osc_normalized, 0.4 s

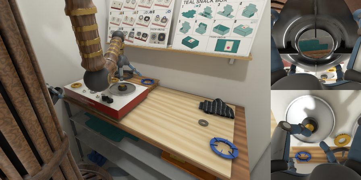R 515 -254 974, 0 1 -100, 95 31 1, 41, tips 0 -30 163, 146 0 157, 0 30 163, -146 0 158. L 219 165 944, 14 -10 -98, -17 98 -12, 195, tips 0 126 167, 127 0 167, 0 -127 167, -127 0 167. Base. Camera -374 -472 1362, 88 11 -47, 12 -99 -1

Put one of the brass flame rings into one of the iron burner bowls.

[0.201, 0.133, 0.044, 0.000, 0.000, 0.000, 0.58, 0.000, 0.000, 0.000, 0.000, 0.000, 0.000, 0.000, 0.000, 0.000, 0.000, 0.000, 0.000, 0.005, 0.007, -0.003, 0.000, 0.000, 0.000, -1.00, 0.000, 0.000, 0.000, 0.000, 0.000, 0.000, 0.000, 0.000, 0.000, 0.000, 0.000, 0.000, 0.000, 0.000, 0.000]
